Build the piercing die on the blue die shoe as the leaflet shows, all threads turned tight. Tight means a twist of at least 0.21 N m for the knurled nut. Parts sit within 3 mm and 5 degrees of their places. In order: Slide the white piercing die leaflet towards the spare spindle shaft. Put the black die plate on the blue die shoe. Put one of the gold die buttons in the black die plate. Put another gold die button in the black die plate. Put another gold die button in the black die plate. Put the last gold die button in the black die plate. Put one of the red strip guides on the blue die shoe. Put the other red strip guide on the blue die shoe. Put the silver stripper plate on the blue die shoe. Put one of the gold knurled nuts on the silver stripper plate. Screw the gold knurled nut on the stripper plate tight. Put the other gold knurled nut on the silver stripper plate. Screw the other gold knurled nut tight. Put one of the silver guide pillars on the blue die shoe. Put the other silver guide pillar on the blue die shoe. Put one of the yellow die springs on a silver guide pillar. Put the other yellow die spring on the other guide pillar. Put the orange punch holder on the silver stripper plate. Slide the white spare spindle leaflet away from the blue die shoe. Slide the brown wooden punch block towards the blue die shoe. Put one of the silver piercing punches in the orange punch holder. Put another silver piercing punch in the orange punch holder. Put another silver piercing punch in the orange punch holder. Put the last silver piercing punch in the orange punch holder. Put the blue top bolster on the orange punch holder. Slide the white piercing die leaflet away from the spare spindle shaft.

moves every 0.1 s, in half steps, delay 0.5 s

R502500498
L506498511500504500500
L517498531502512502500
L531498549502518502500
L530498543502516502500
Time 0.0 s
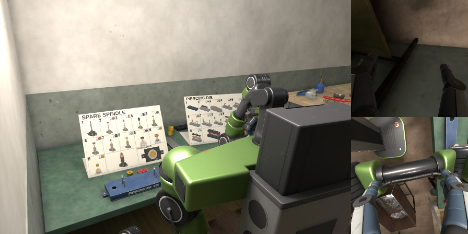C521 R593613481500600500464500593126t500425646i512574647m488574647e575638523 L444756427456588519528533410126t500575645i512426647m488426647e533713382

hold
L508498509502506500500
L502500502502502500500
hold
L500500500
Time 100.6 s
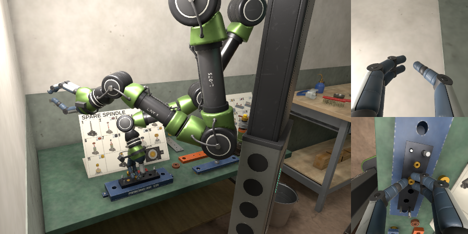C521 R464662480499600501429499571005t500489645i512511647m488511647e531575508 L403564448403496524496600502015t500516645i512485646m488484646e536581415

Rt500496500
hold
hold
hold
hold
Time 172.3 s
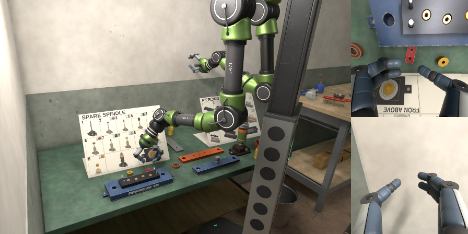C521 R528564654433495574503400496035t500473645i512525646m488526646e620581553 L474665512500600500408500462031t500525629i512476631m488477631e556583469

L502534498502500498500
L502546498
L500546500
L502538500
L502530500
hold
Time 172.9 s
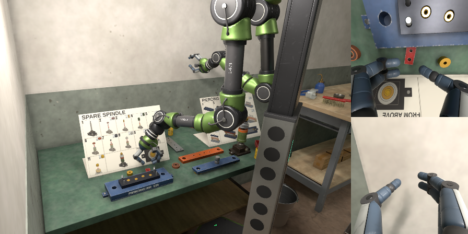C521 R528564654433495574503400496035t500473645i512525646m488526646e620581553 L474667511500600500407500463034t500526629i512475631m488475631e556583469

hold
hold
L502500498
Lt500495500i500505500m500505500
hold
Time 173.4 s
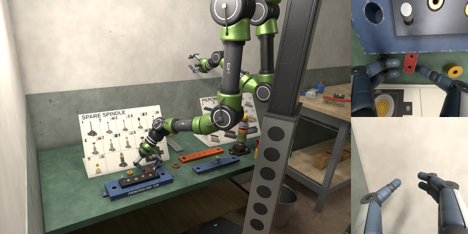C521 R528564654433495574503400496035t500473645i512525646m488526646e620581553 L474676511501600500407501463034t500526629i512475631m488475631e553583471

Lt500495500i500505500m500505500
Lt500495500i500505500m500505500
Lt500495500i500505500m500505500
Lt500495500i500505500m500505500
Lt500499500i500505500m500500499
Li500501500m500501500
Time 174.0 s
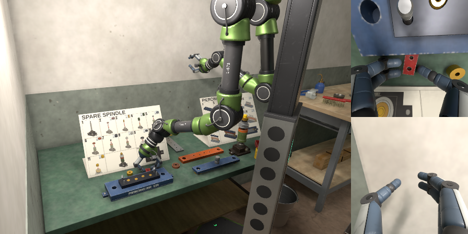C521 R528564654433495574503400496035t500473645i512525646m488526646e620581553 L474677511501600500407501463027t500523629i512478631m488478631e553583472

Lt500498498i500502498m500502499
Lt500496498m500503499
hold
Lt500497499i500503499
Lt500497499m500503499
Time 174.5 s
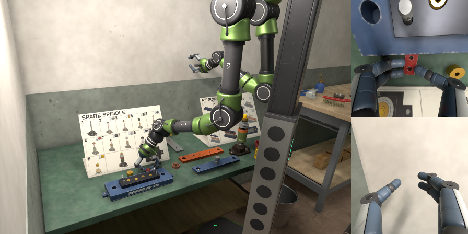C521 R528564654433495574503400496035t500473645i512525646m488526646e620581553 L474676511501600500407501463016t500517630i512484631m488483630e553583472

Lt500496498m500504498
Li500504498
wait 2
L500496500
L500490502
L500484502
L498476502
L498470502
L498466502
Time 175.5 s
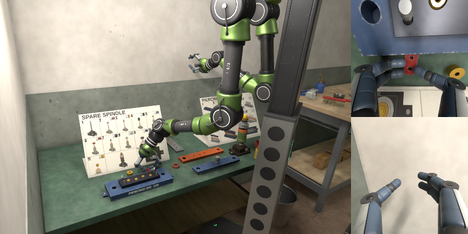C521 R528564654433495574503400496035t500473645i512525646m488526646e620581553 L474676511501600500407501463014t500515628i512484630m488484630e553583472

L500464502
L500466502
L500474502
hold
hold
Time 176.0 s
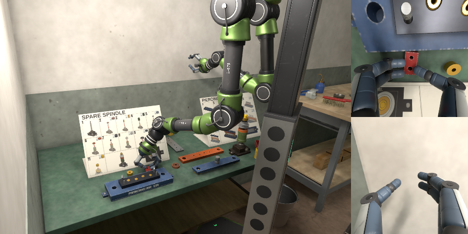C521 R528564654433495574503400496035t500473645i512525646m488526646e620581553 L474673512501600500407501463014t500516628i512484630m488484630e554583471

hold
hold
L489488486500498502500
L475474469498496502500
L458458448498492502500
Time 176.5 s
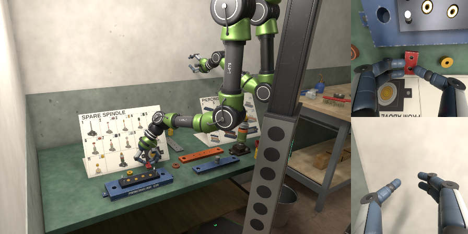C521 R528564654433495574503400496035t500473645i512525646m488526646e620581553 L473667512501600501407501463014t500516628i512484630m488484630e555583470

L448446429498490500500
L445442414498488502500
L449444403497488503500
L447448397497490503500
L445452397498490502500
L445464395498490502500
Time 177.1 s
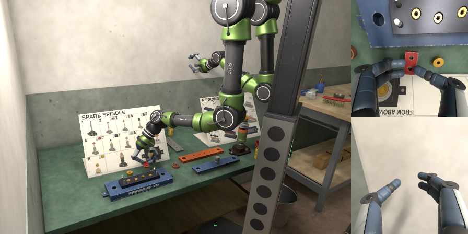C521 R528564654433495574503400496035t500473645i512525646m488526646e620581553 L470664508500600500408500461014t500516628i512484630m488484630e555583470

L450482400498490502500
L464508426
L480528455
L494530481
hold
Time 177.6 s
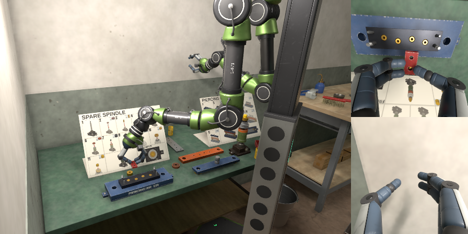C521 R528564654433495574503400496035t500473645i512525646m488526646e620581553 L458653489499600499411499454014t500516628i512484630m488484630e555583473

hold
hold
hold
hold
L502504502
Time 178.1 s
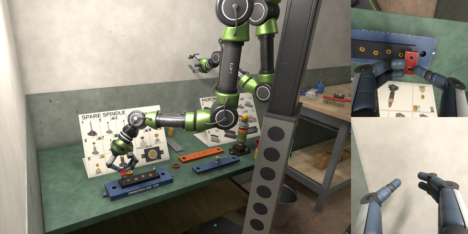C521 R528564654433495574503400496035t500473645i512525646m488526646e620581553 L450654476499600499413498450014t500516628i512484630m488484630e551584475

L503508503500500502500
L503510503
L502510502
L502508500
L502508500
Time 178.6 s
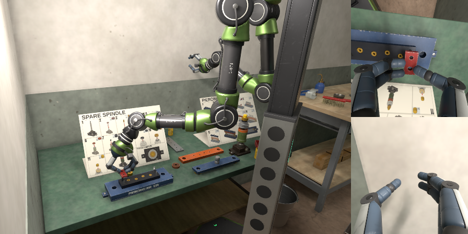C521 R528564654433495574503400496035t500473645i512525646m488526646e620581553 L450655475498600499413498450014t500516628i512484630m488484630e551584475

L502508500
L502508500
L502508500m500503500
L502508500
L502506500
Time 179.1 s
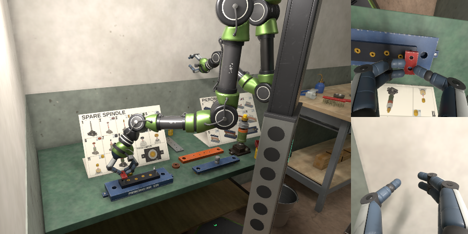C521 R528564654433495574503400496035t500473645i512525646m488526646e620581553 L450658476497600499413497450014t500516628i512484630m488484630e551584475

hold
hold
L502500500
hold
hold
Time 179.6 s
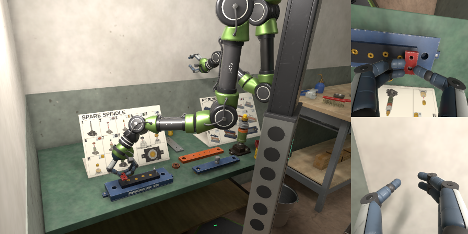C521 R528564654433495574503400496035t500473645i512525646m488526646e620581553 L450660476497600499413497450014t500516628i512484630m488484631e550584475

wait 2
L502500498
L502508498
L502518498
L502522500
L500522500
L502518500
L500512500
L502506500
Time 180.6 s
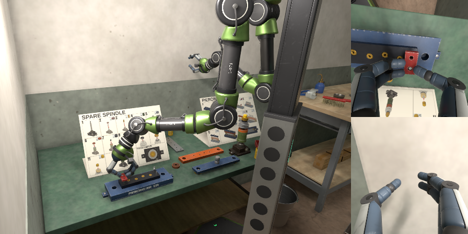C521 R528564654433495574503400496035t500473645i512525646m488526646e620581553 L450661476497600499413497450014t500516628i512484630m488484631e550584475

Lt500495498i500505498m500503498
hold
hold
hold
L502500500t500496499i500503499
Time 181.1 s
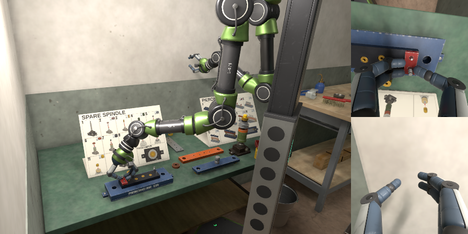C521 R528564654433495574503400496035t500473645i512525646m488526646e620581553 L450665476498600499413497450014t500516628i512484630m488484631e549584475

Lt500499500i500501500m500501500
Lt500501500i500499500m500499500
Lt500503500i500498500m500498500
Lt500504500i500496500m500496500
Lt500505500i500495500m500495500
Lt500507500i500494500m500493500
Lt500505501i500495500m500495500
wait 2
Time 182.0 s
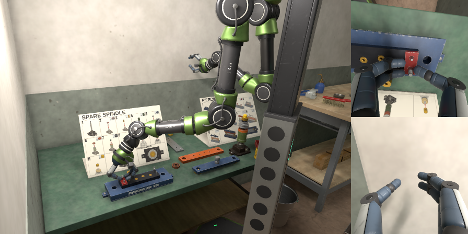C521 R528564654433495574503400496035t500473645i512525646m488526646e620581553 L450665476497600499413497450015t500516628i512484630m488484631e549584475

Lt500501500
hold
hold
Rt500497501i500503501m500502501
Rt500486504i500514504m500514504
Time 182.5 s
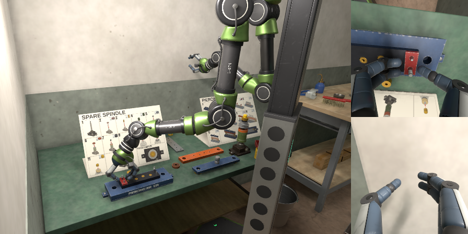C521 R528564654433495574503400496035t500473645i512525646m488526646e620581553 L450665476497600499413497450031t500524630i512476631m488476631e549584475

Rt500472504i500526504m500526504
Rt500463500i500539500m500539500
Rt500467496i500535496m500535496
Rt500478496
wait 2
Rm500501500
R502510502494502499500t500509500i500491500m500491500 L502488500
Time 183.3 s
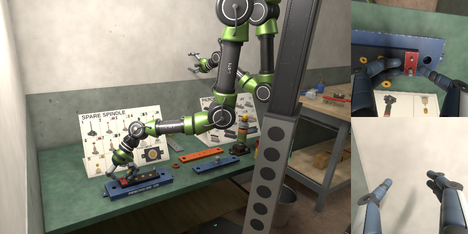C521 R528564654433495574503400496088t500447650i512552651m488552651e620581553 L450665476497600499413497450031t500525629i512476631m488476631e549584475

R501528506483504495500t500512500i500487500m500487500 L502466500
R502552510468508493500t500510499i500488500m500489500 L500438502502494500500
R505574515455512489500t500510499i500489500m500489500 L499412506506482501500
R514588517446516487500t500511500i500488500m500489500 L497402513513466501500
R526594517440520488500t500512500i500488500m500489500 L494410520521452502500
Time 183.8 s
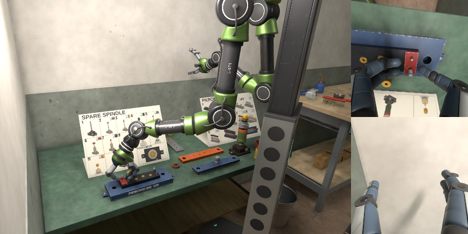C521 R528564654433495574503400496126t500425646i512573646m488574647e620581553 L450665476497600499413497450031t500525629i512476631m488476631e549584475

R538594516438526489500t500512500i500488499m500489500 L491424524525442503500
R550590514438530489500t500511497i500488493m500489495 L491436524526438505500
R563584515441534490500t500511492i500488488m500488491 L489442525526436507500
R573580515443536492500t500513485i500488486m500487485 L488444523526434507500
R583578513445540493500t500512487i500490490m500489488 L486444521526434507500
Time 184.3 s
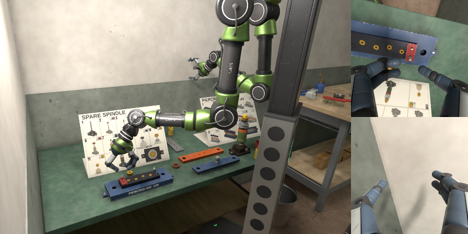C521 R529577656439519577498403523091t500444646i512552647m488553647e616582557 L450651477497600503420499440032t500525629i512476631m488476631e551584475

R591574513448542495500t500511492i500495495m500490493 L488444519526434509500
R597572512451546498500t500504497i500498499m500497498 L487444517526436509500
R599570512453548500500t500504499i500497500m500497500 L489444515526436509500
R601568511456552503500t500502499i500498500m500499500 L488442513526436509500
R601570511458554505500t500505498i500497499m500497499 L492440510529438510500
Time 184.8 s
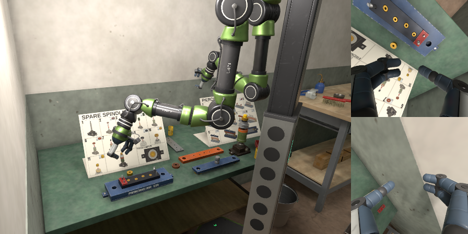C521 R541597660459555573503421561051t500464635i512532633m488533635e609583563 L447638483488597518454511412032t500525629i512476631m488476631e548584475

R598572510458554507500t500501500i500499500m500499500 L494436509531438512500
R594572511461556508500t500503499i500498499m500497499 L498432509535440511500
R591576513463556510500t500499501i500499500m500500501 L500428510539442512500
R583580517463556510500 L501424512542446514500
R573588525461554510500i500500501m500501500 L501418514545450517500
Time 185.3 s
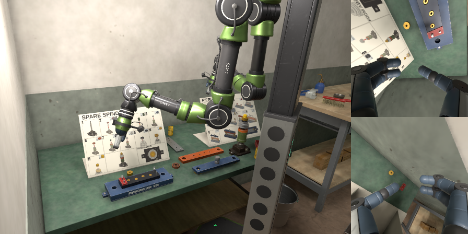C521 R561612662481578559528446580037t500472629i512527631m488527631e606584565 L444626487470592527497527404032t500525629i512476631m488476631e545584476

R560596534459554509500 L502414518546454523500
R544604546458550507500 L499410523547458529500
R529608557458546505500 L495408526548462535500
R507610564460538502500 L492406528547464539500
R489610566461528500500 L487406527544466544500
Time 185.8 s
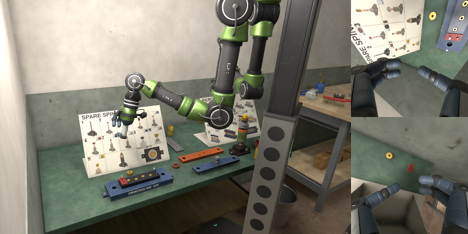C521 R580629664494592540562472573034t500474629i512525630m488525631e604584569 L443611489450580533532553421032t500525629i512476631m488476631e546584475

R480600551469518498500 L487406525543468546500
R484584530481510498500 L487406523541470549500
R490560508 L490408521543472550500
R496532499 L494410518543474550500
R499512496500500500500 L499418515541478547500
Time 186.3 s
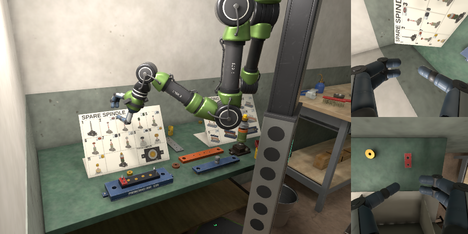C521 R587651674499599512584495554035t500473629i512525631m488525630e604582589 L441592495424554537535582454032t500525629i512476631m488476631e554583475

L502430512533482538500
L504452509522488528500
L503472505514494516500
hold
hold
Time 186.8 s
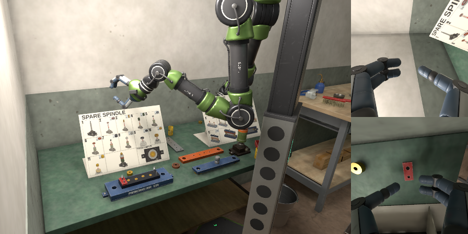C521 R584666680500600500587500549035t500473629i512525631m488526630e603575609 L438572500405514529511599487032t500525629i512476631m488476631e565582473

hold
hold
L501500496
hold
L501502494
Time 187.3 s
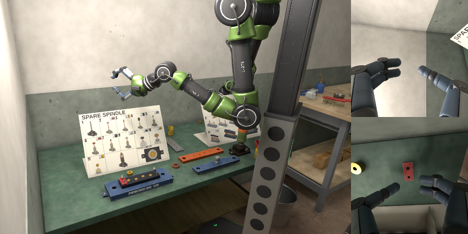C521 R584666680500600500587500549035t500473629i512525631m488526630e602575610 L438564502403496523496600501032t500525629i512476631m488476631e571581470

hold
hold
hold
R500514498
R500532498
R500544498
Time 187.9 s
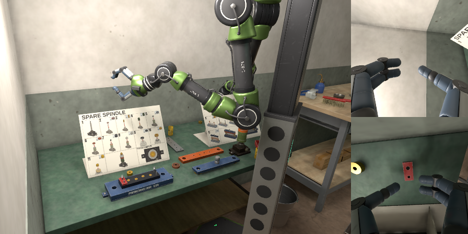C521 R584666680500600500587500549035t500473629i512525631m488526630e603575609 L438564501403496523496600501032t500525629i512476631m488476631e571581470

R501544496
R502536498
R501528496
hold
hold
R500500498
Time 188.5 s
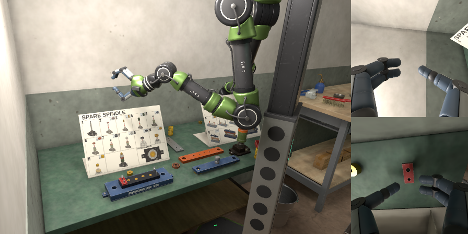C521 R584671680500600500587500549035t500473629i512525631m488526630e602574612 L438564501403496523496600501032t500525629i512476631m488476631e571581470

hold
Rt500505500i500495500m500495500
hold
Rt500505500i500495500m500495500
R502498498t500505500i500495500m500495500
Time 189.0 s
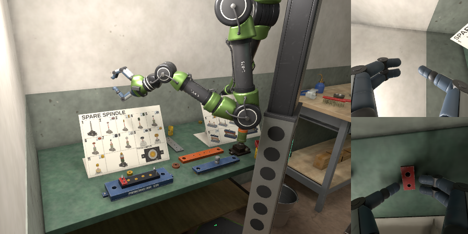C521 R584676680500600500587500549035t500473629i512525631m488526630e602571617 L438564501403496523496600501032t500525629i512476631m488476631e571581470

Rt500505500i500495500m500495500
Rt500505500i500495500m500495500
Rt500505500i500495500m500495500
Rt500501500i500499500m500500501
Rt500502499i500498499m500499499
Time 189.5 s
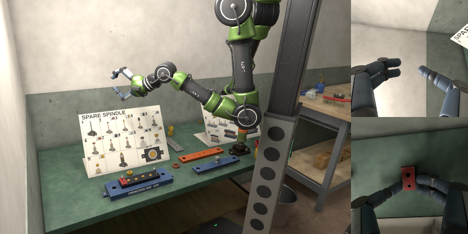C521 R584676680500600500587500549024t500479629i512520631m488520630e602571617 L438564501403496523496600501032t500525629i512476631m488476631e571581470

Rt500502498i500498498m500498498
hold
Rt500503499i500496499m500497499
Ri500496499
Rt500504499m500496499
hold
Rt500505498i500495498m500496498
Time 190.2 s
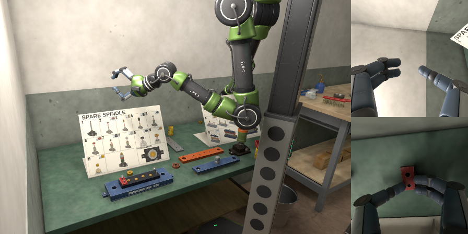C521 R584676680500600500587500549014t500485628i512516631m488516630e602571617 L438564501403496523496600501032t500525629i512476631m488476631e571581470

R502498498
R500484498
R506468499500502500500
R531450500496510493500
R561440499491518486500
R591440497487528476500
R611446493484536471500
R622452486480542465500
R623450482480546463500 L500500498
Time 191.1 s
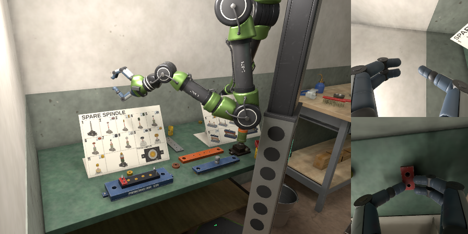C521 R584674680500600500587500549014t500484629i512515631m488516630e602572615 L438564501403496523496600501032t500525629i512476631m488476631e571581470

R618444477480548461500
R608438471481550459500
R589428467485552458500
R564418464489552457500
R521408463498546460500
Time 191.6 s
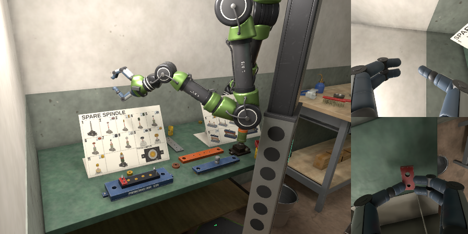C521 R602663679514598489595490531014t500484629i512515631m488516630e606575610 L438564501403496523496600501032t500525629i512476631m488476631e571581470

R476402464505538464500
R431408464513522473500
R403418465517508484500
R386432463519494494500
R381440460519484502500
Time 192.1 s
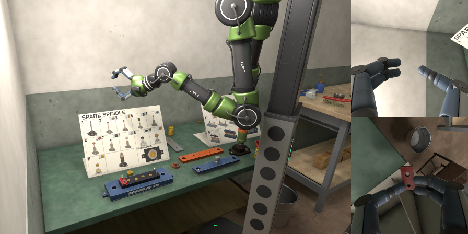C521 R623650672533589468594465499014t500484629i512515631m488515630e609576606 L438564501403496523496600501032t500525629i512476631m488476631e571581470

R382446455518478506500
R383448451517474511500
R384450445515470513500
R387452438515468515500
R390452433514466517500
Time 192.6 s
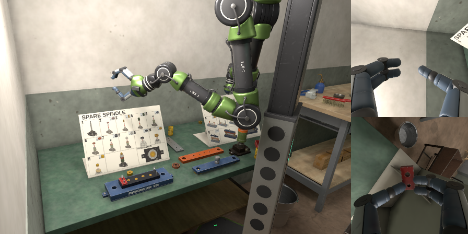C521 R611632666543585470585450482014t500484629i512515631m488515630e604581594 L438564501403496523496600501032t500525629i512476631m488476631e571581470

R394452426514464519500
R399450421512460520500
R406450414512458520500t500506496i500496498m500497499
R411448408511458522500
R417448405509456523500
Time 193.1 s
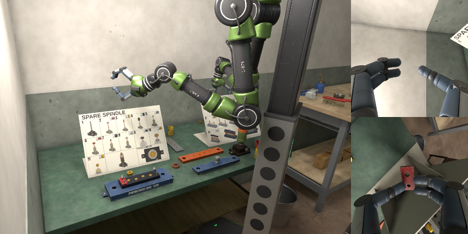C521 R586622657542590489590457492014t500484629i512515631m488515630e601583581 L438564501403496523496600501032t500525629i512476631m488476631e571581470

R424446400509454523500
R431446396507454523500
R442448398507456523500
R451450404505458522500
R461456414504462518500
